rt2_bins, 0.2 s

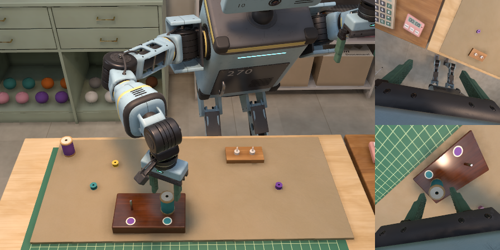R 603 -398 117, -1 0 -100, -58 -81 0, 56. L 423 181 360, 0 0 -100, 0 -100 0, 110. Base. Camera 1319 -475 996, -73 14 -67, 19 98 0

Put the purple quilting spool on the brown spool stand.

0 112 113 140 128 128 116 125 128 128 128 128 128 128 0 128 128 128
